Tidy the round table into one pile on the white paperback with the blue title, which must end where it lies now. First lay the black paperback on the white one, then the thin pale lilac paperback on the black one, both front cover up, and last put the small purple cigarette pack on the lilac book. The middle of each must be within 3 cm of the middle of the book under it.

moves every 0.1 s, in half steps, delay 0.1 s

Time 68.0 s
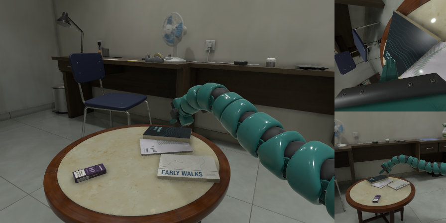C517 R508573454466565568535576445000e553538360

R498530498e500532502
R500516498e500518500
R500506498e500506500
Re500502502
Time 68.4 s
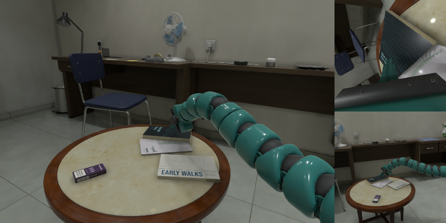C517 R508579453466565568535576445000e553546360

hold
hold
hold
R498504498
R498512498
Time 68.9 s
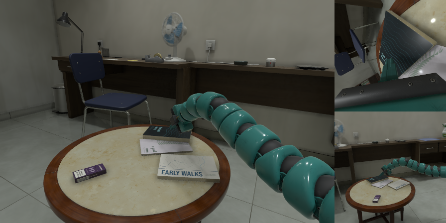C517 R508579453466565568535576445000e552546360

R498520498
R498526498
R498524498
R498516498
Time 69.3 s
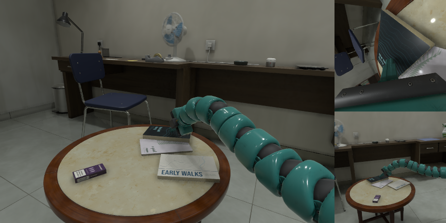C517 R507583453466565568535576445000e552549360

hold
hold
R500506498
R500508498
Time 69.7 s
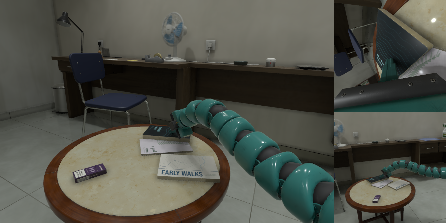C517 R507585453466565568535576445000e552551359

R500510498
R500512498
hold
R506514494496500498500
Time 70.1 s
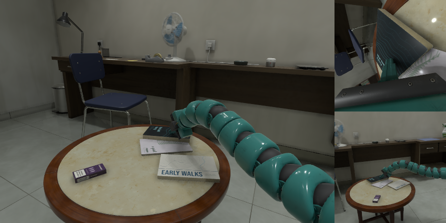C517 R507585453466564569535576446000e552552359

R515514489492500495500
R529514480488500493500
R544514475485500491500
R556514472479500489500
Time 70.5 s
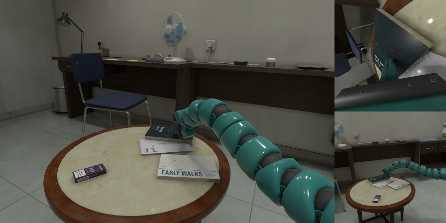C517 R512585450467569565537572442000e555554359

R562514470477500486500
R564512466477500486500
R564510466479500489500
R564510468481502489500
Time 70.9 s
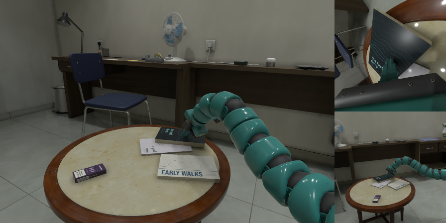C517 R525585443472580554542560432000e561552359

R560508466481502489500
R560504466483500491500
R558502468486500493500
R552500473490500493500
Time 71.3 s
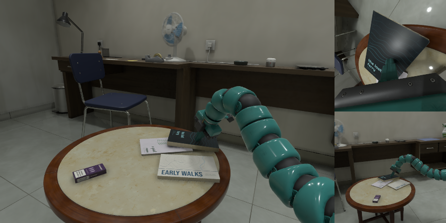C517 R536586437477586545545551426000e565552359

R544502475492500493500
R531506480
R521508485496500498500
R513508493
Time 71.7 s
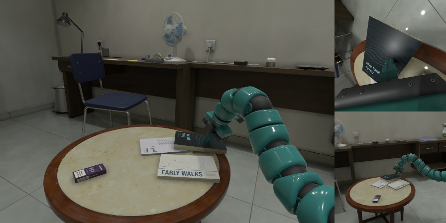C517 R544586432479588542546547425000e570555358

hold
hold
R506484500504498502500
R514470503510494507510
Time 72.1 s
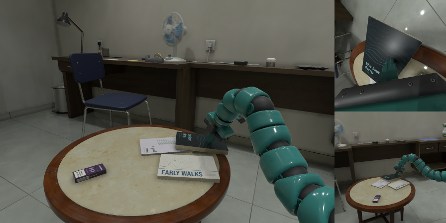C517 R545586432478588542546548425000e571555358

R526458506517488513508
R536456506525484520517
R545470509532478530500
R551490510536474537520
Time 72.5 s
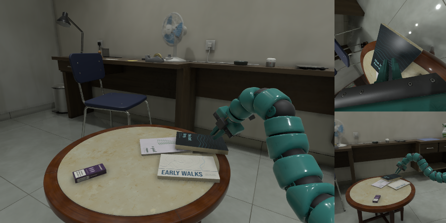C517 R553578433461575553546566440010e585562356

R558498508537474539500
R560498504539474541517
R558498502537472541500
R552504502535474541505
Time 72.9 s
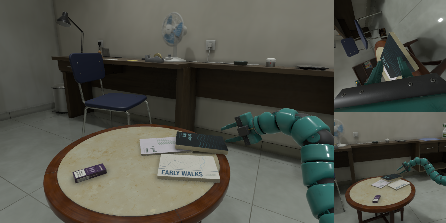C517 R563578434436549559535587466041e602575351

R538514501533476538500
R526528500528478536500
R510542499522482534500
R498550498518484529500
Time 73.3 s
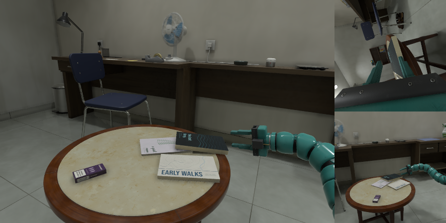C517 R570583435417517553514599491046e619586347

R496542500513490521500
R500526500507494513500
R498510498
hold
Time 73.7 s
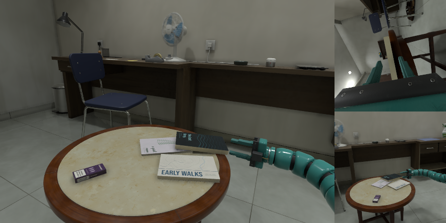C517 R570591435412500548500600499046e625590348

hold
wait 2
R494498502
R488498505
R477498510
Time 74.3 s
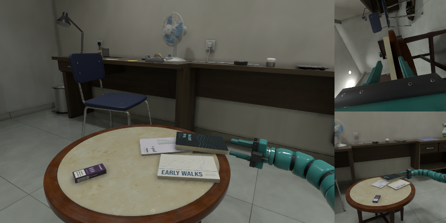C517 R570591435412501548501600499046e625590349

R469496514
R465496516
R467498516
R475498512
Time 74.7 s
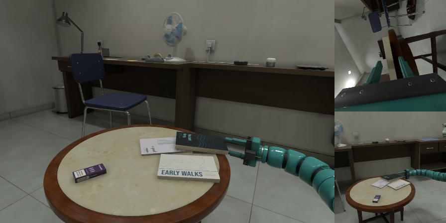C517 R563591438412501548500600499046e621587352

R483496509
R492498503
R496498500
hold
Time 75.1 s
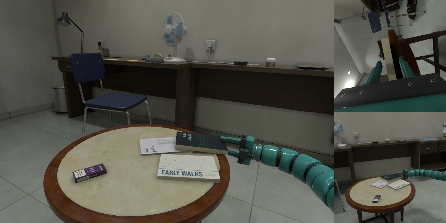C517 R560591441412501548501600499046e619584354

R500498498500500500460
R500498498500500500460
R498498498500500500460
hold
R500498498500500500464
hold
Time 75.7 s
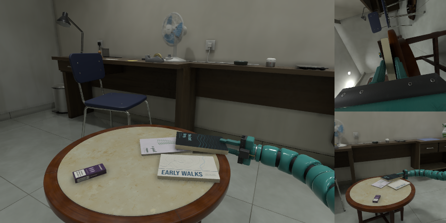C517 R560591441412501548500600499019e619585354

hold
hold
R500500498
hold
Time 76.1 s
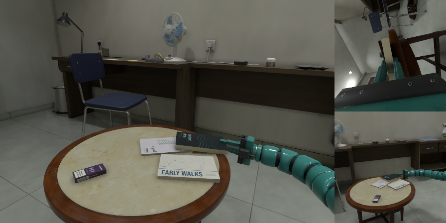C517 R560591441412500548499600499018e619585354

hold
R498490498
R498478496
R497456492
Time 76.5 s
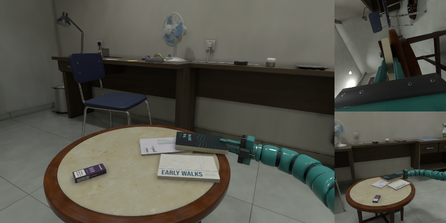C517 R560590440412500548499600499018e619585354

R493440485500500496500
R486436469500498498500
R479448454500496498500
R472464438500496498500
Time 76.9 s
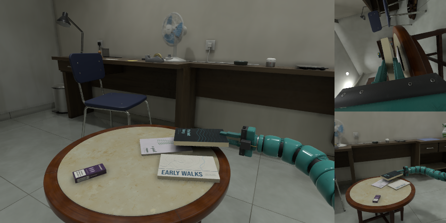C517 R557578435412505548505600498017e617582349

R467478428502498496500
R465484425502498496500
R463488425500496496500
R461490425500496496500e419518456
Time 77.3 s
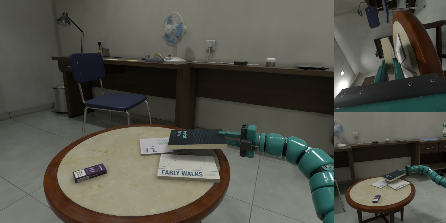C517 R552575421412509547510600498017e607588341

R459490425500496496500
R459492425500496494500
R459494423500496494500
R463494431500496496500e448522466
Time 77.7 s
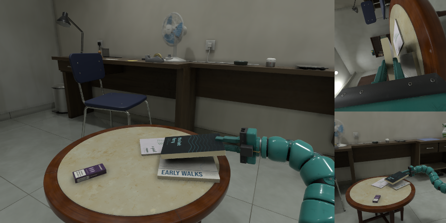C517 R546573406413514547515599498018e589590331

R469494452500498498500e473526482
R478496470
R485496485502496500500
hold
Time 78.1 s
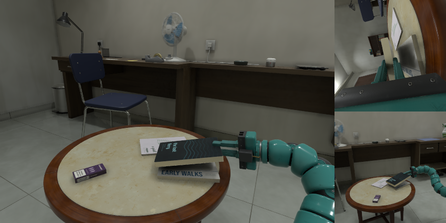C517 R541573397413517546518598498018e581594326

hold
hold
R498500498506500500500
R498502498512498497500
R498514498510498497500
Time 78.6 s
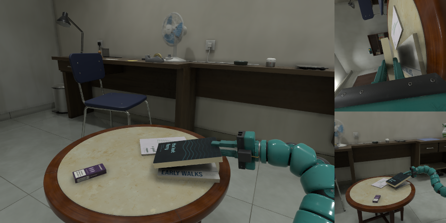C517 R540573397412517545519598500017e581594326

R498522498
R498522498502500502500
R498516498500500502526
R500508498500500500500
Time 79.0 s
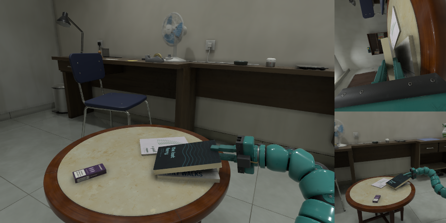C517 R540577397412516545520598504018e581598325

hold
hold
hold
R498498498500500496500
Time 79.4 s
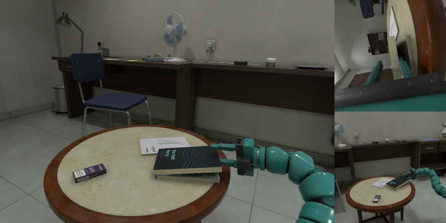C517 R540578397412516545520598504044e581598325

R498500498501500492500
R498502498499500484500
R496504500500500476500
R496504500500500472500
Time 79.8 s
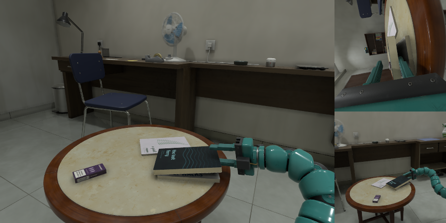C517 R540579396414522545527596504044e581597326

R496506498498498470500
R496506498498498472500
R498506498500500474500e514488523
R504504498500500478500e532496524
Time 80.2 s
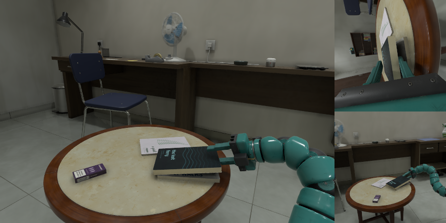C517 R540580396420540544546589503044e581591329

R510500499499500482500e543496523
R516498497e539498515
R520498495e532502506
R522500498e526504502
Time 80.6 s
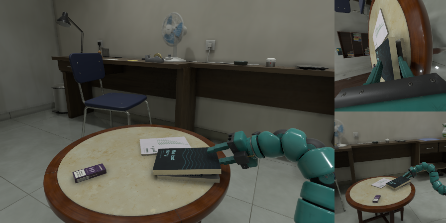C517 R542581396426550544557582502044e588591334

R524500498e526504502
R524496498500500498500e530500504
R522490498e530496504
R514490499
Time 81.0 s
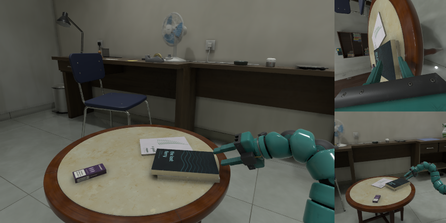C517 R547581396426551544557582502044e594591334

hold
hold
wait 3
R502498500
hold
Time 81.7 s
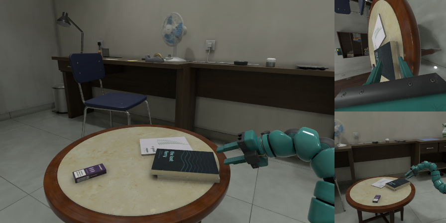C517 R549580396426551544558582502044e596591334

hold
R500498498
hold
R500496500500500500493
R496492502
R494488504498502500471e505492508
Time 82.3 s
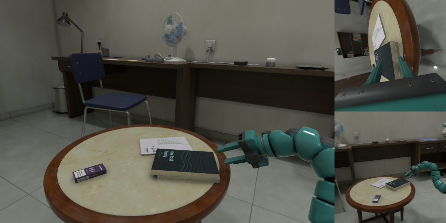C517 R549580396426551544557582502044e597590335

R487480507496506498500e507484515
R481472511494510496460e503472520
R469474520490516495472e492464526
R456482531486520495500e480460531
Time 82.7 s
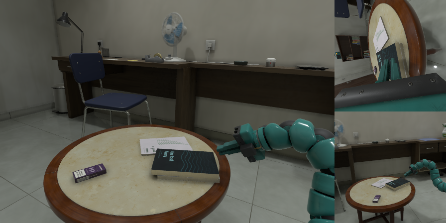C517 R545575399431555547559580494000e597584339

R441490542480526493500e460452533
R428496549478532493500e427448535
R422498553477536490500e402446527
R420502553477538490500
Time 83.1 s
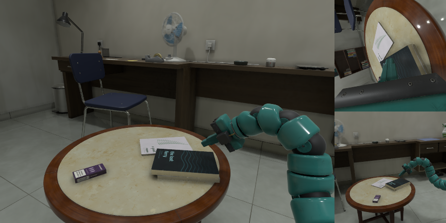C517 R533574409442564550560575472000e589576345

R420504553477538490500
R422504553477538490500
R427506547479536491500
R435510542483532491500
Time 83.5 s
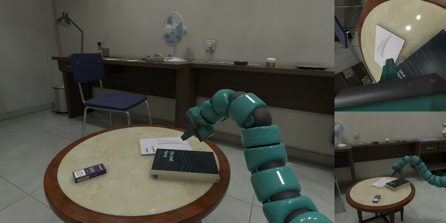C517 R516576421460577549553563443000e564562350

R446518532486526493500
R458526521490518495500
R473536514494512496500
R483542507498508496500
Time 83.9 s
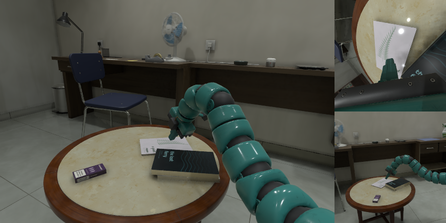C517 R506581428470584546545554429000e545550352

R490542505500504498500
R494538502500502500500
R496526500
R496514500
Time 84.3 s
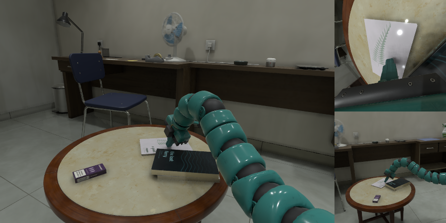C517 R504590429473585545543553427000e541553351

hold
R496504500
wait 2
R502504502500502500500
R510506505500504500500
R527506510498510498500
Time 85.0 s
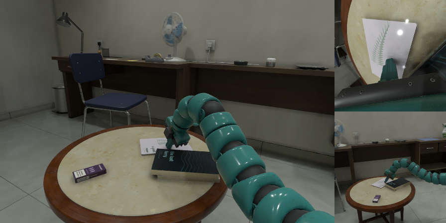C517 R504590429473585546543553427000e541554351

R549506513498518498500
R565506518498524498500
R575508521496526498500
R577508521496526498500
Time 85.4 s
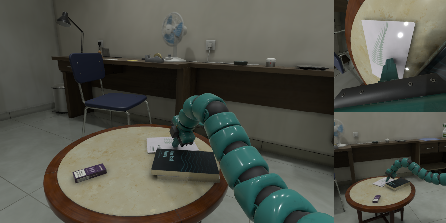C517 R512590432478585548535553423000e544554352

R579508519498526498500
R579508519498528498500
R577508521498528498500
R575508519498526496500
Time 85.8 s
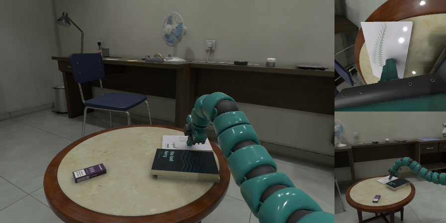C517 R530590436488586550518552416000e550553353

R571508517498522496500
R557508514498518498500
R541508511498514498500
R524508506
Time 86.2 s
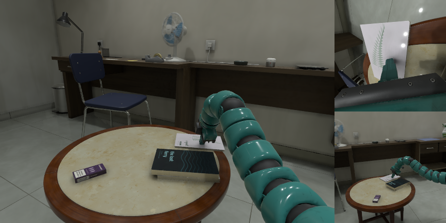C517 R541590439496586551507551414000e553551355

R514508501
R510508499500502498500
hold
hold
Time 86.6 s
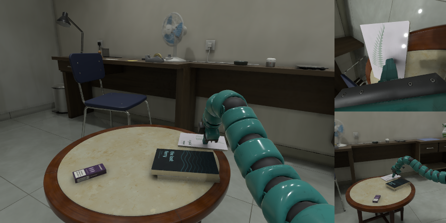C517 R544590440497586551504552414000e553551355

R508488501502496500500
R518476501508492501510
R528460506518484503506
R534452506526476508510
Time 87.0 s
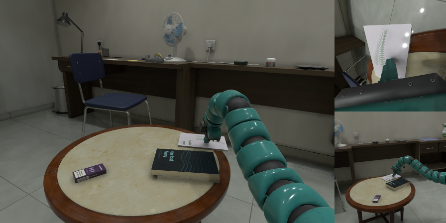C517 R546588440496584554506554416000e556552354

R546464505533470512500
R554484504535464516509
R554496500537462519500
R554494500539460521508
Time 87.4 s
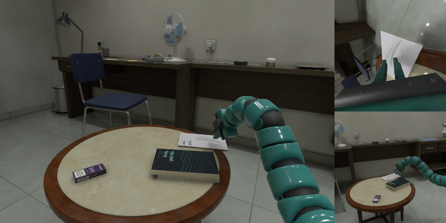C517 R555581441477570568518572433019e579566352

R556494498539460523500
R558494498539460523506
R554492496539462523500
R548500495537464523503
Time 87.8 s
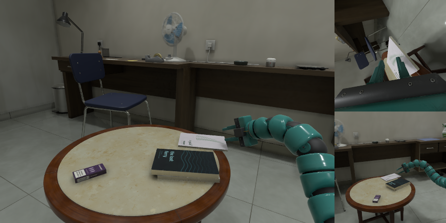C517 R567580441445541573521591465033e609584347

R534516496532466524500
R518530495528468524500
R506540496523474522500
R498542498519478519500
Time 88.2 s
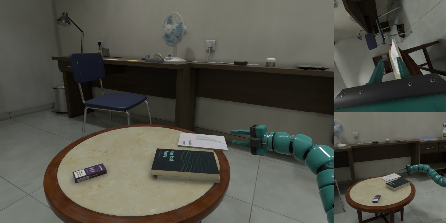C517 R573585440424515563511599489036e619593347

R494536498513482517500
R496524498509488511500
R498512498506494504500
R498504498
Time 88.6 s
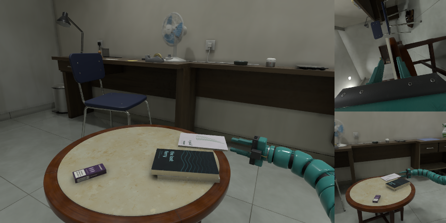C517 R573592440416501555500600499036e622593350

hold
hold
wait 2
R498496498
hold
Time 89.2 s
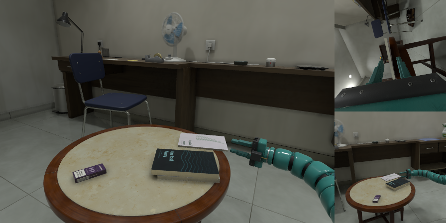C517 R572592440416500555500600500036e622593350

hold
R494498502
R488496505
R477496512
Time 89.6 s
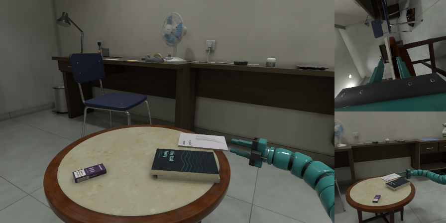C517 R572592440416501554500600500036e621593350

R469496518
R465496520
R469498518
R477496514
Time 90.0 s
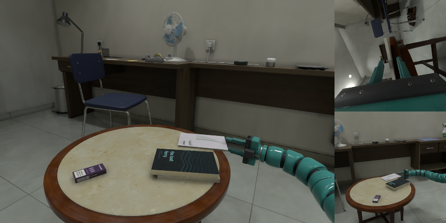C517 R565592445416500554500600500036e617588355

R485498509
hold
R498496500
R498496498500500500464
